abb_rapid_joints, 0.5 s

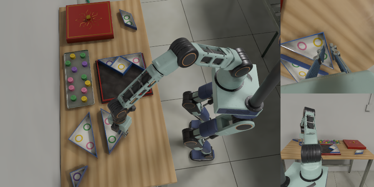R joints -21 51 14 75 -12 56 -27, 561 291 40, 0 0 -100, -89 45 0, 22. Torso joints 311. Base. Camera 422 797 1378, 4 -48 -88, -100 -7 -1
MoveAbsJ [-20.5,50.8,13.6,74.5,-12.4,56.2,-27.2], vmax, fine, tool0;
g_MoveTo 22.0;
Set_torso [311.2];
Set_base [0.0,0.0,0.0];

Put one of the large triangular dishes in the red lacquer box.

MoveAbsJ [-20.6,51.3,13.5,74.7,-12.5,55.4,-27.1], vmax, fine, tool0;
g_MoveTo 0.0;
